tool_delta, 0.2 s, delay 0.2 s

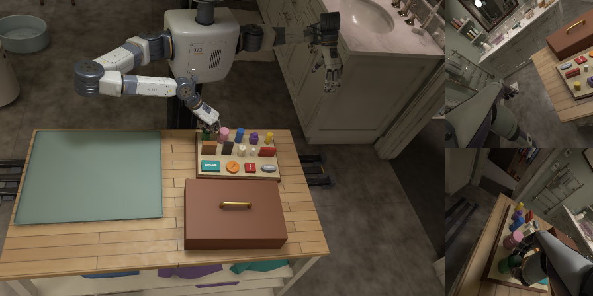R 101 1052 939, 2 100 -4, 98 -3 -17, 21, tips 15 27 124, 24 63 126, 7 63 125, -10 43 56, -22 42 51. L 533 854 1085, 0 100 0, -34 0 94, 96, tips 15 12 123, 21 -106 124, 4 -106 125, -13 -107 122, -28 -104 102. Base. Camera 1153, 12 77 62, 99 -15 0

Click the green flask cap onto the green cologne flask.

R498501479500500501514t500495500i500509500m500509500r500499505l500499503 L500500500
